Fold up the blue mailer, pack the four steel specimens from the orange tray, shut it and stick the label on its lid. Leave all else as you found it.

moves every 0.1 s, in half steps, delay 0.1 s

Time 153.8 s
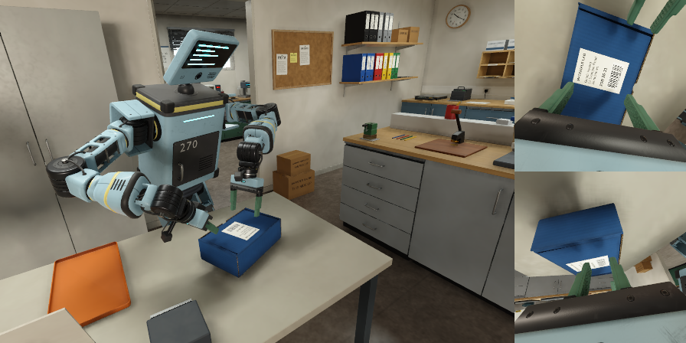C521 R455624441539576551418504557034e361569432 L484623466486597480415499552092e513551548

R454444445488488498504 L548442591510480500500e553444572
R463460460490490500500 L536458571508484501500
R475472472494494501500 L526472548506490501500
R489488486496498501500 L512486522504496499500
L503498508
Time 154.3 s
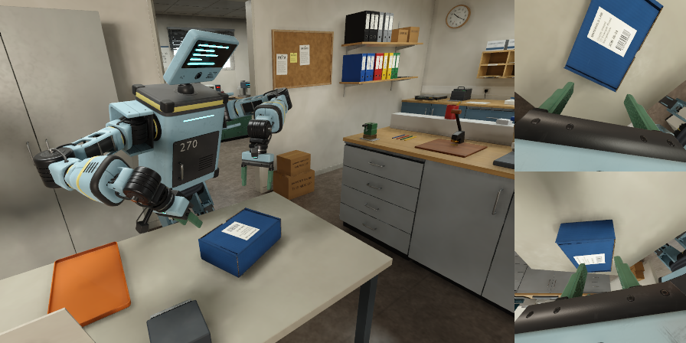C521 R445611429536581547413510548050e355563433 L495609486489598484408496538092e526538565

L500504500502500500500
L502502500
hold
hold
hold
R498502502 L500502502
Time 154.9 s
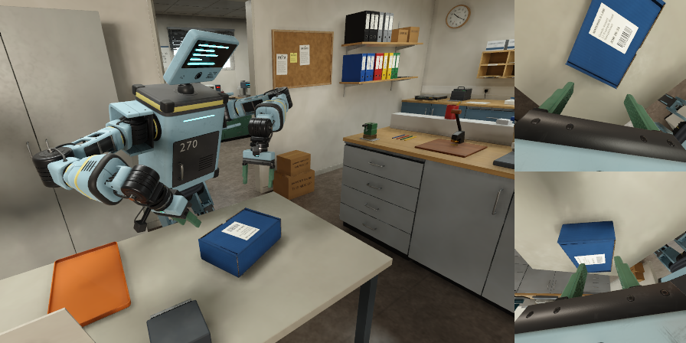C521 R445611428536581546413511548050e355563433 L495609487490598486407496537092e526538566

hold
R500502500
hold
hold
hold
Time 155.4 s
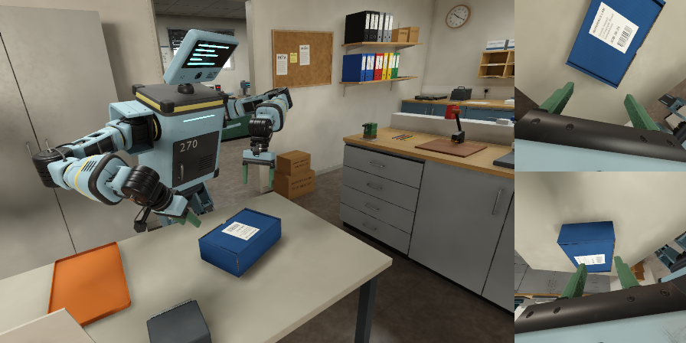C521 R445611428536581546413511548050e354563433 L495609487490598486407496537092e526538566

hold
hold
hold
hold
hold
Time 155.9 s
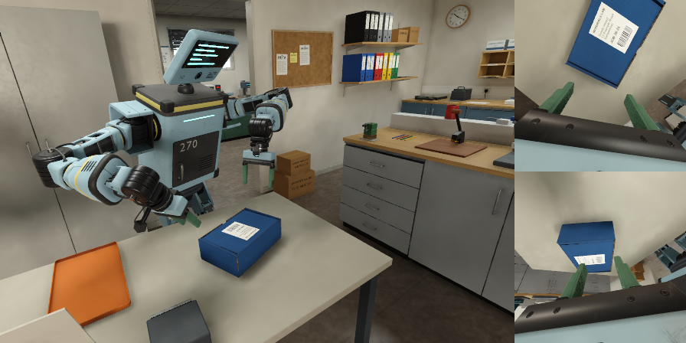C521 R445611428536581546413511548050e354563433 L495609487490598486407496537092e526538566

done
